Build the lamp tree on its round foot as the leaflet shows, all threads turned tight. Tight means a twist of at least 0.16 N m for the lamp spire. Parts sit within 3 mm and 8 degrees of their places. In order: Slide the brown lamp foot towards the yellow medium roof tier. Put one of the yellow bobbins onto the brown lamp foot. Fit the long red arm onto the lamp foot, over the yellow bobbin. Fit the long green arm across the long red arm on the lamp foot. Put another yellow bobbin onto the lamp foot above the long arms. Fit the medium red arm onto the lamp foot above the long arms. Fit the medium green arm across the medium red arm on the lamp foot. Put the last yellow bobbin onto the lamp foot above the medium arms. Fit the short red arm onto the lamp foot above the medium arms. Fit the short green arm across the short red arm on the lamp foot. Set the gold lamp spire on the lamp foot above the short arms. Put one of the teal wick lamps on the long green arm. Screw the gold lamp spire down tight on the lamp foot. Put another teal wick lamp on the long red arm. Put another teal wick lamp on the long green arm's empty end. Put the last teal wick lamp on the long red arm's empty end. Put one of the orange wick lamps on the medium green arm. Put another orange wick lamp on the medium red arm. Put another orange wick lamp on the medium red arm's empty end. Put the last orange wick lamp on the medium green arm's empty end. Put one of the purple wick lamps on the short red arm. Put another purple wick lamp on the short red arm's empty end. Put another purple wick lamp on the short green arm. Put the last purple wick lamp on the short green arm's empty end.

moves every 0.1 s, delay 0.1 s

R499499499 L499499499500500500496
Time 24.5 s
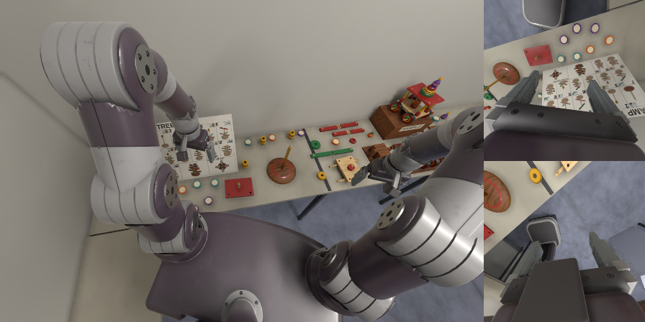C559 R608662318500600500597500475094e581549286 L458651341500600500403500526094e459537299

L506504500498495500500
L515512502495486501492
L525520504491477501500
L534525506488471501493
L539528507486468499500
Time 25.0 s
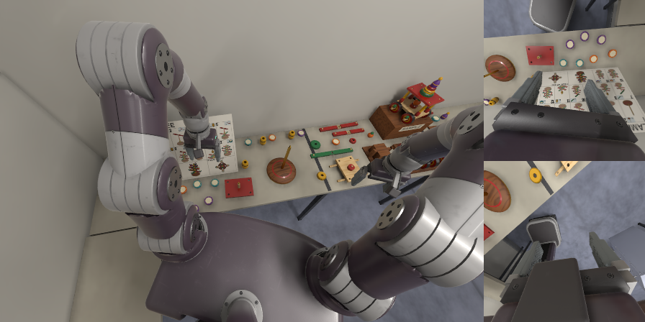C559 R607662319500600500597500475094e581549286 L466657342499600490400499503075e462540307

L540529507486466497493
L541529507487466495500
L542528508488466493494
L543528509489466492500
L543528510490466490493
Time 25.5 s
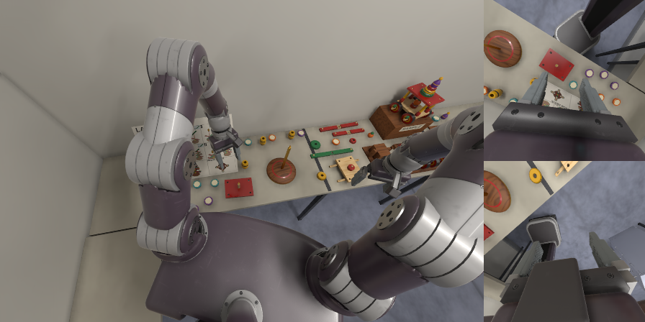C559 R607662318500600500597500475094e581549286 L487672346517594470416498446062e470556327

L543528511491466489500
L543528513492465488493
L543528514494465487500
L543527514495465486493
L542527515497466486500
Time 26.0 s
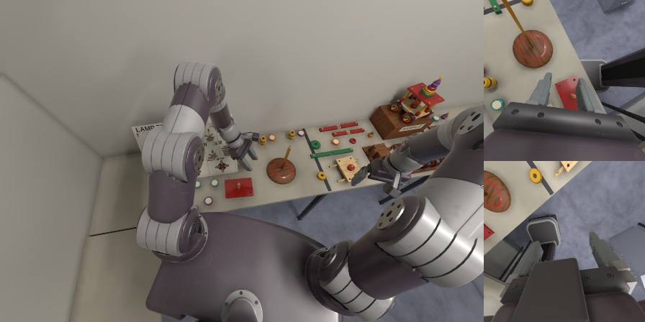C559 R607662318500600500597500475094e581549285 L510687353551583477462498408041e474573338

L540526517499466486494
L538526517501467486500
L536526517502467486500
L532524515503474490500
L526521512502484494500
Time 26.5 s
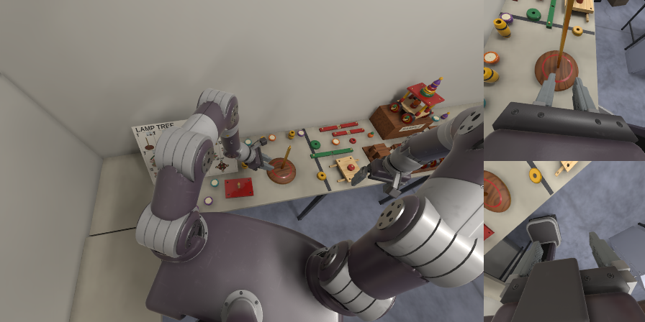C559 R607662318500600500597500475094e581549285 L531702361573568512518498402035e482593339

L517514507502493497500
L507506503
R499499499 L500501501501499500500
hold
hold
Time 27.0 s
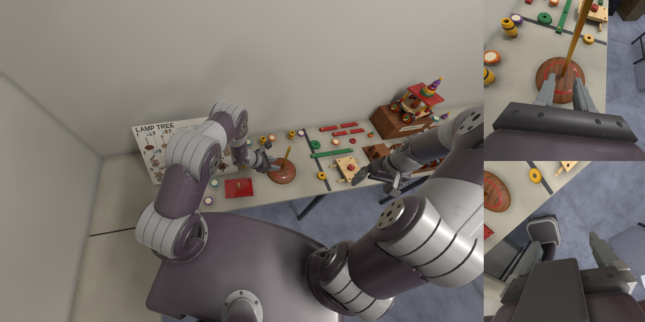C559 R607662318500600500597500475094e581549285 L537707363573565520527499404035e488601337

hold
hold
L499498499
hold
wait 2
L506506502500499500500
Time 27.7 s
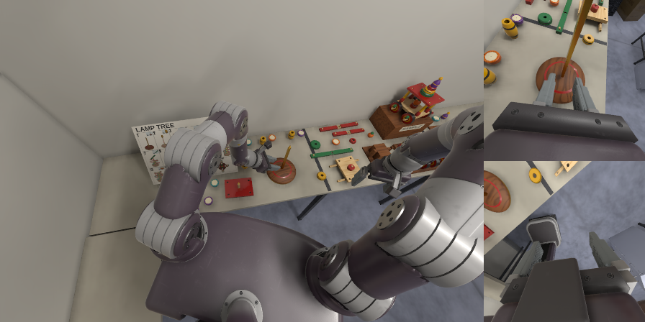C559 R607662318500600500597500475094e581549286 L537707364573565520527499404035e488601337

L513513504501497500500
L519517506
L520517506
L518515505
L514511504
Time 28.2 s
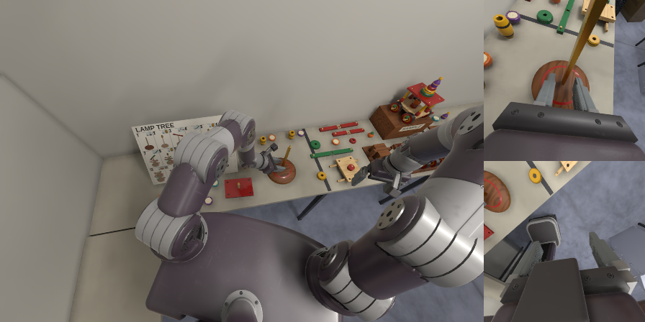C559 R607662318500600500597500475094e581549285 L545714366573565522530500404035e493609336

L507506501
hold
hold
L499499500500500500465
hold
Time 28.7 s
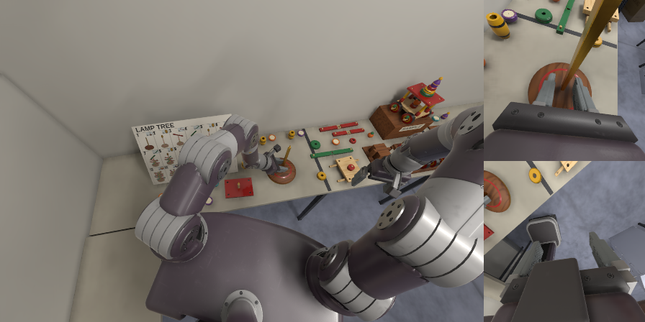C559 R607662318500600500597500475094e581549285 L548717367573565523530500405035e495613335

hold
hold
hold
hold
L511497496500506499500
L520497492500514499500
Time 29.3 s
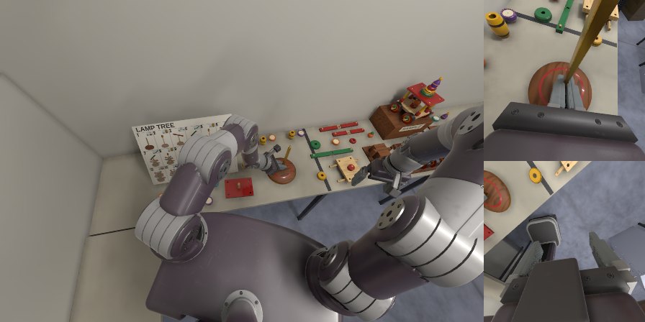C559 R607662318500600500597500475094e581549286 L547717367573565522529500404007e495613336

L528496488499519499500
L531495487500521499500
L532494487500522499500
L530494488500521498500
L527494490500519498500
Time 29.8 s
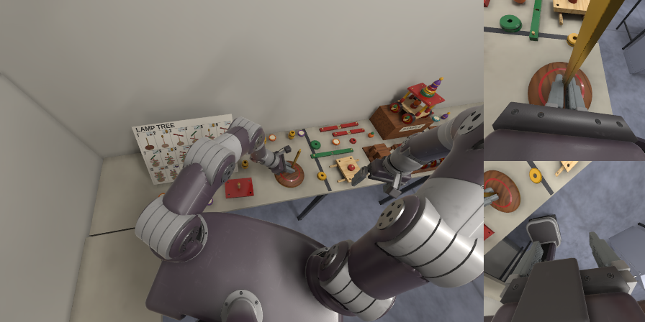C559 R607662318500600500597500475094e581549285 L559717361575566500499500400012e499616336

L524496492501517498500
L515496495500511499500
hold
L500495499
hold
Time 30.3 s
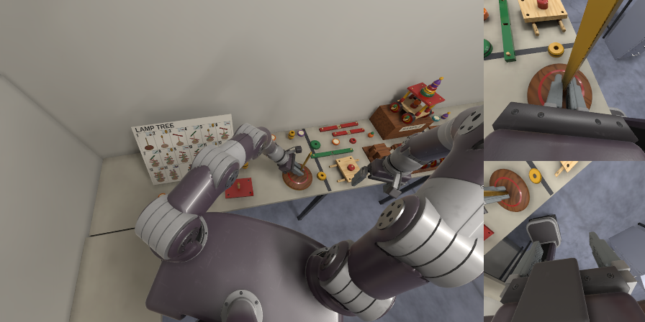C559 R607663318500600500597500475094e580549285 L567717358574565481476500403013e502622335

L498495499500500500521
L493495501
L488493502
L483493501
L483488502
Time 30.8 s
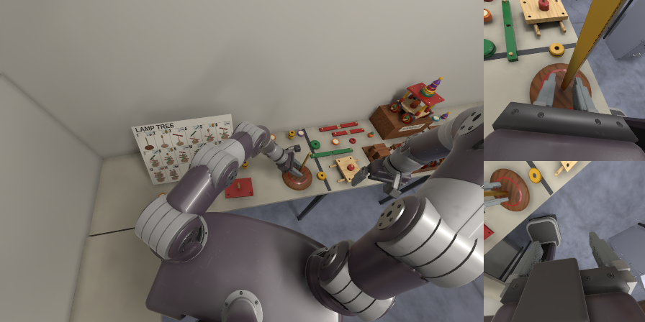C559 R607662318500600500597500475094e580549285 L565716359574565482476500403034e501620336

L482484503
L483482503
L483482502
L485484502
L491490501
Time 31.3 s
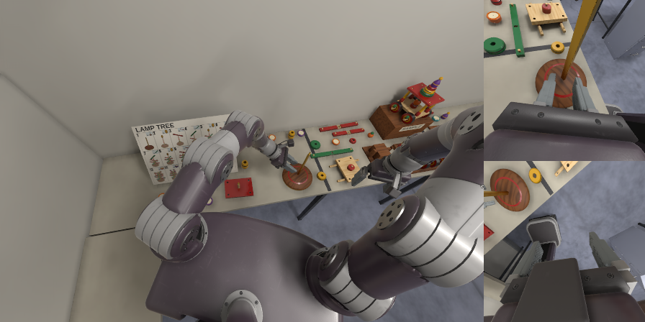C559 R607662318500600500597500475094e581549285 L557708361574565482476500403034e497611339

hold
hold
L499499499
B500500501
B501496508
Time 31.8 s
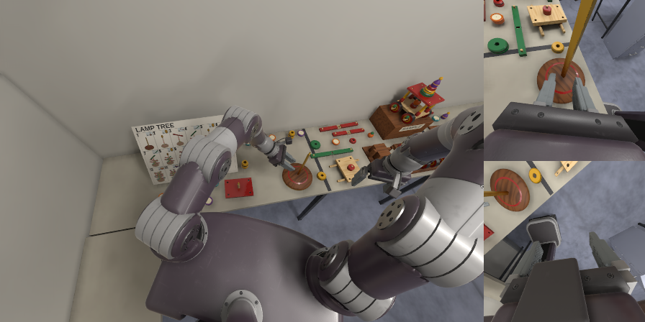C559 R607662318500600500597500475094e581549285 L555705361574565482476500403034e495608340

B503488523
B505480539
B507473553
L502500499 B509467564
B510464571
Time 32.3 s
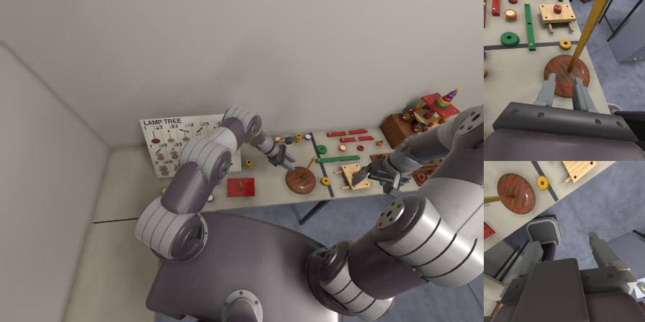C559 R608662318500600500597500475094e582549288 L556705361574565482476500403034e495608340

B511463573
B510465571
B509468565
B507473554
B506480540
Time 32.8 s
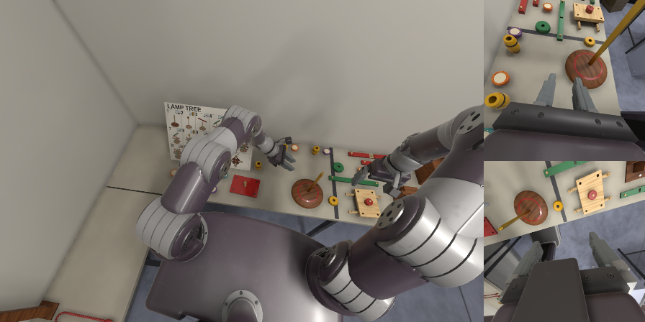C559 R607663318500600500597500475094e580549286 L555706361574565482476500403034e495608340

B503488524
B501494509
B501493501
B503485499
B505473500
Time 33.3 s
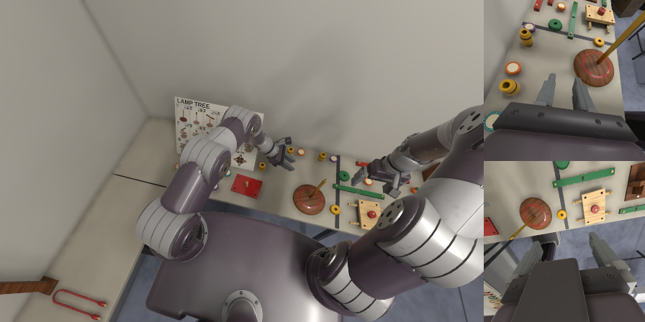C559 R607662318500600500597500475094e581549285 L555705361574565482476500403034e496608340

B506463500
B507454500
B509448500
B510442501
B511437501
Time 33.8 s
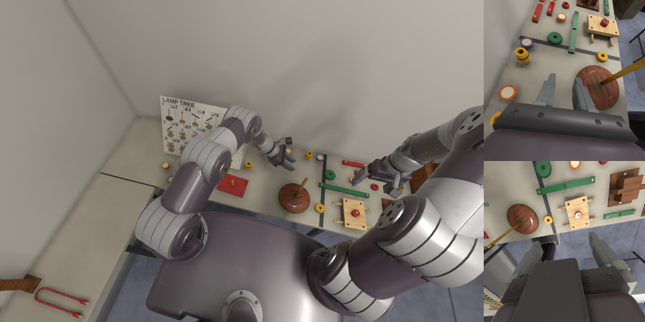C559 R607662318500600500597500475094e584549285 L555705361574565482476500403034e498608340

B511433501
B511431500
B511431500
B511432500
B511435501
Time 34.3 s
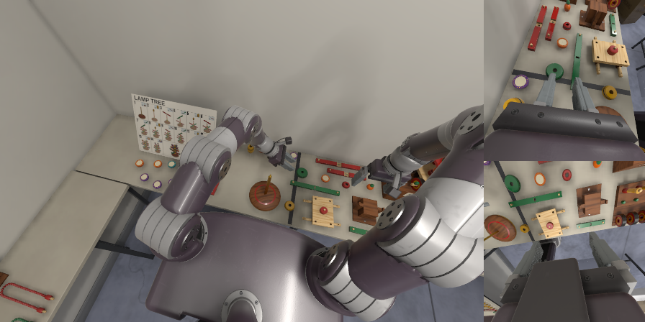C559 R607663318500600500597500475094e580549285 L555706361574565482476500403034e495608340

B510439501
B510444500
B508451500
B507460500
B505468500
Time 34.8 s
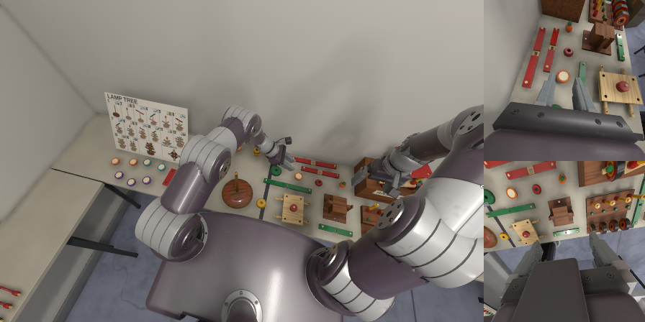C559 R607663318500600500597500475094e579549285 L554706361574565482476500403034e494608340

B504478500
B502488500
hold
hold
hold
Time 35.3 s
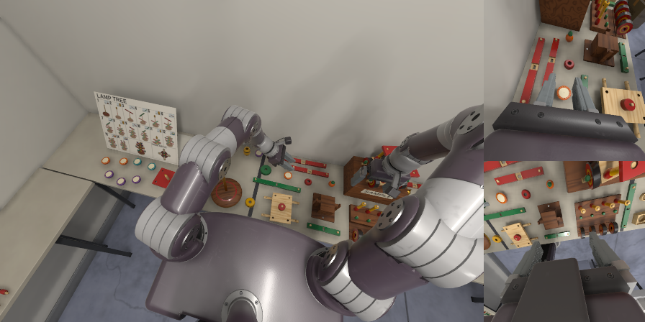C559 R606662318500600500597500475094e579549285 L554706361574565482476500403034e494608340

hold
hold
hold
hold
hold
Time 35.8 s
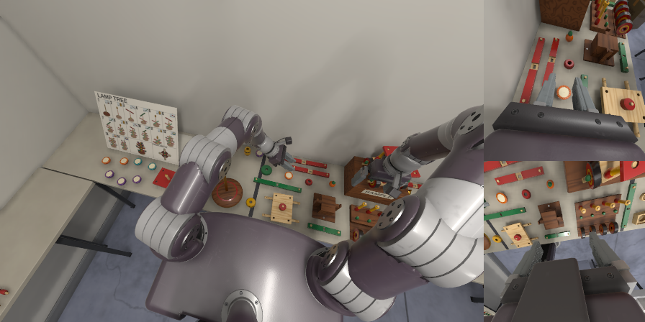C559 R607663318500600500597500475094e580549285 L555706361574565482476500403034e495608340

L488498506500497500503
L476498514500493500506
L465498522500490500500
L458498527500488500503
L455498528500487500500
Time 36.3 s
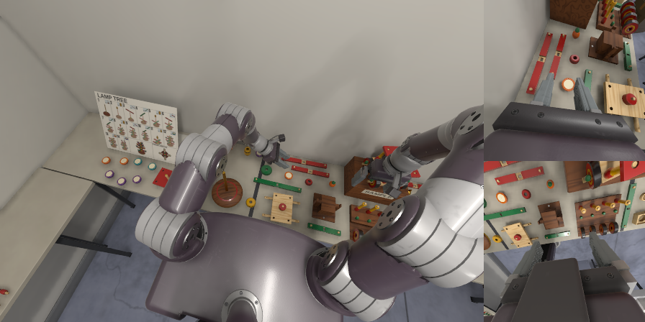C559 R607662318500600500597500475094e581549285 L545705368575565489487500401043e486606343

L454498529500487500504
L454498528500487500500
L455498528500487500504
L455498528501487500500
L456498528501487500500
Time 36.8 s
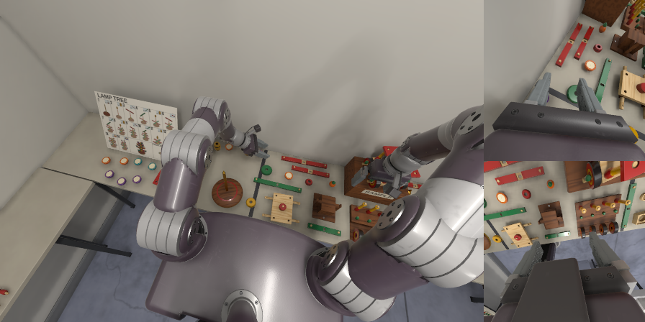C559 R607662318500600500597500475094e581549285 L524704381576564505508499400051e473605347

L460499525500488501500
L468502520500490501500
L481510512500494500500
L492516505500498500503
L498512501
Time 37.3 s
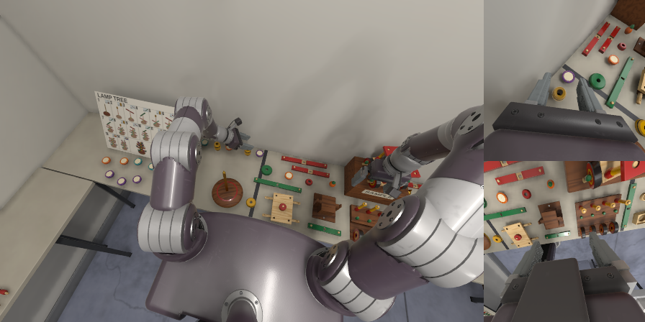C559 R608662318500600500597500475094e581549285 L506706393574565519526499403051e462607348

hold
hold
L500499498
hold
hold
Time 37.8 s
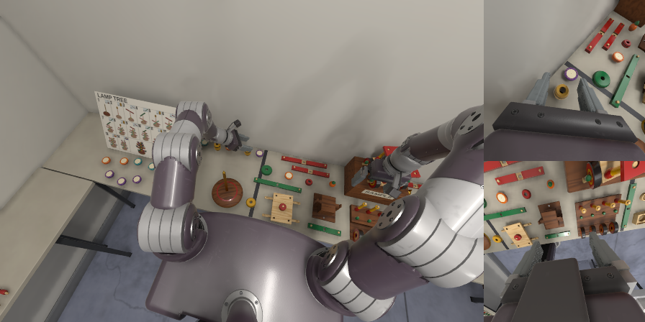C559 R607662318500600500597500475094e581549285 L505709393574565520526500403054e462610348

hold
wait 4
L499509498
L499520497501499500500
L499528498
L499529499
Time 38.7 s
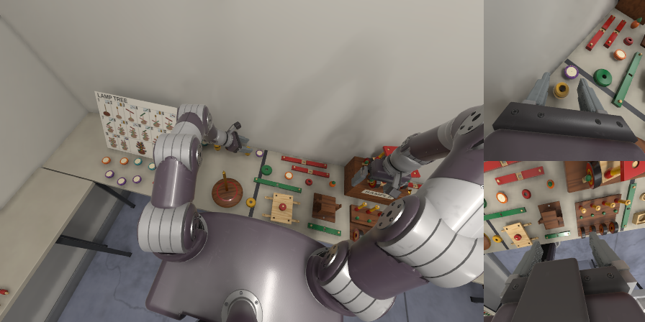C559 R607662318500600500597500475094e581549285 L505715393574565520527500404054e462617348

L499526499500500500500
L500520499
L500511499
hold
hold
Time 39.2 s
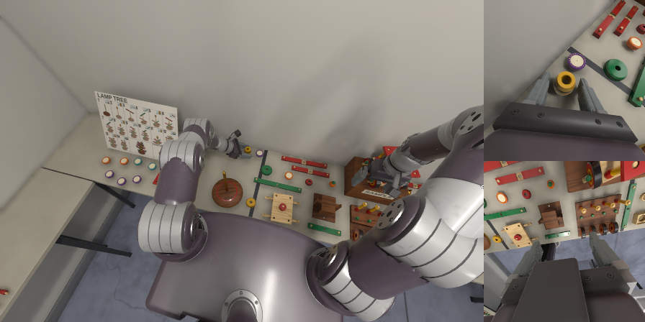C559 R607662318500600500597500475094e581549285 L506726392574565520526500404054e462627347

L499499499500500500474
hold
hold
hold
hold
hold
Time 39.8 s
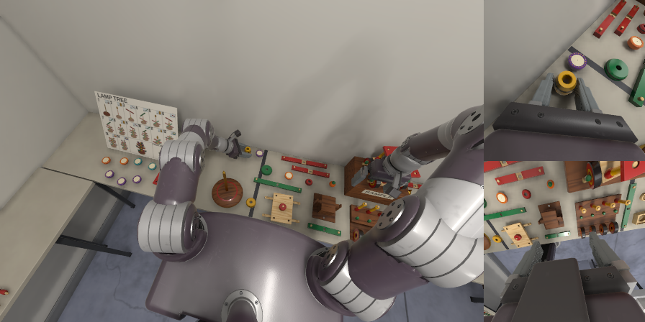C559 R607662318500600500597500475094e581549285 L505726392574565520526500404036e461627347

hold
hold
R492506508500506500500 L500484499500500500490
R484514517500513500494 L499469497
R477521526500519500500 L495458490
R473525531500523500494 L491456480
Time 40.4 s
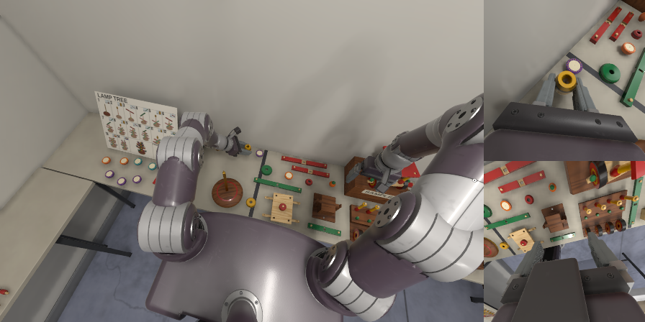C559 R603666323500600500593500463088e580551289 L505718392573565521527500404035e462620348

R470526534501525500500 L487456469
R470527534501525500496 L484458461
R470527534501525500500 L481460457
R470527535501525500497 L481461456
R470527535501525500500 L482461457
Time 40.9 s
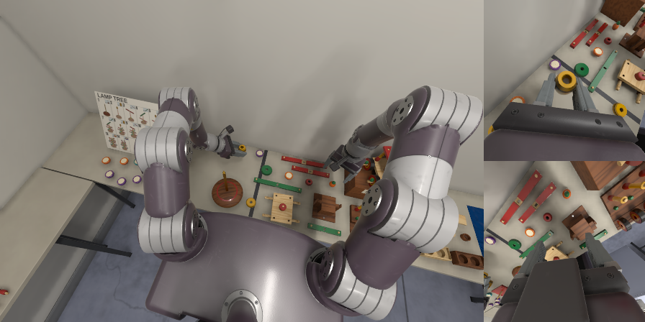C559 R587682343500600499565499424077e573566308 L496694372573565521527501404035e455590342

R470527535501525500496 L482461458
R470527535501526500500 L482461457
R470527535501526500496 L482461457
R470527535501525500500 L482461456
R470527535502525500496 L483462457
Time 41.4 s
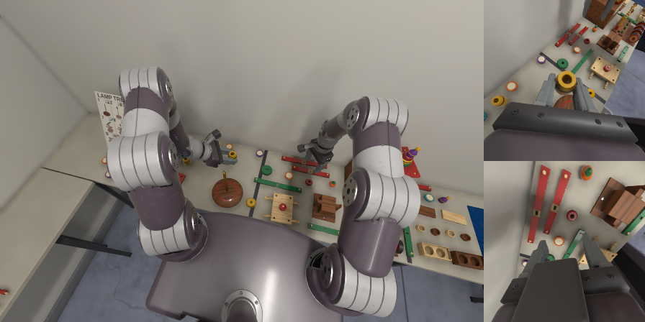C559 R571697361500600499525499403069e564583320 L487674351573565521527500404035e447568328

R470527535502525500500 L484465460
R471527534502525500497 L486472466e487472476
R473526532501523500500 L491489477e490489490
R477525528501520500500 L496506487e491505504
R485526519501513500500 L499510495
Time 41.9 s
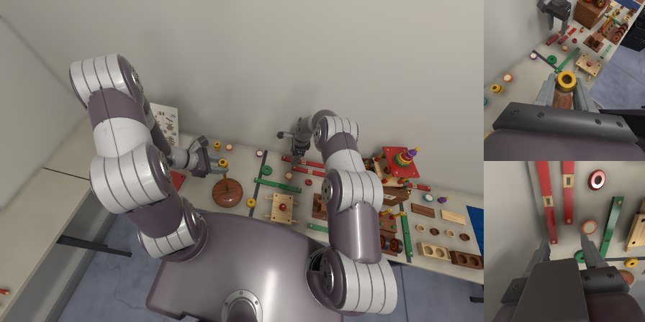C559 R558710377500600499486499401062e556601327 L481665338574564520527500404035e441558318

R494522509
R499514501 L501499498
hold
R500499499501501500500
hold
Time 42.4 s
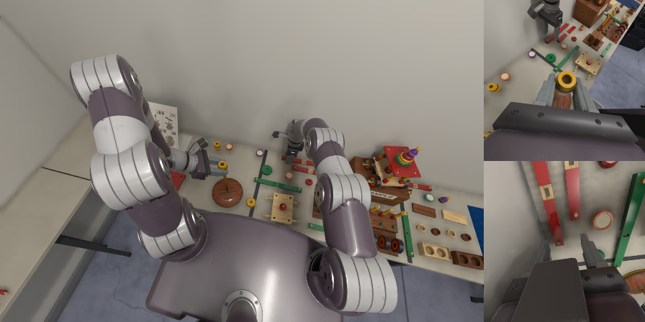C559 R555717380500600500478500402062e553614327 L481666337574564520526500404035e440559319

hold
R501500499
hold
L501499498
hold
hold
